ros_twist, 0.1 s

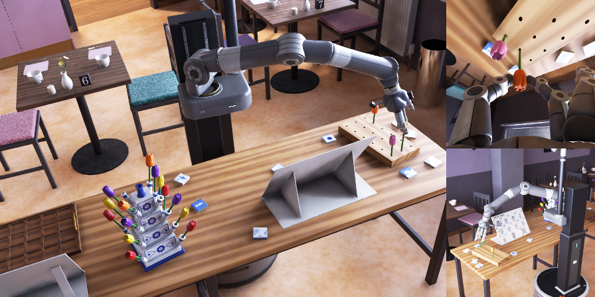R 332 774 169, 17 33 -93, -89 47 0, 22, tips 0 -26 176, 30 112 167, 0 19 178, -30 113 166. Base. Camera 1730 -144 1296, -79 9 -60, 19 98 -10

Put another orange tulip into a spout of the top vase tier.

twist: {linear: {x: 0.120, y: -0.077, z: 0.094}, angular: {x: 0.00, y: 0.00, z: 0.00}}
gripper: {position: 0.007}
thumb: {thumb_x: 0.000, thumb_y: 0.000, thumb_z: 0.000}
index: {index_x: 0.000, index_y: -0.018, index_z: 0.015}
middle: {middle_x: 0.000, middle_y: 0.000, middle_z: 0.000}
ring: {ring_x: 0.000, ring_y: -0.025, ring_z: 0.019}
cmd_vel: {linear: {x: 0.000, y: 0.000}, angular: {z: 0.00}}
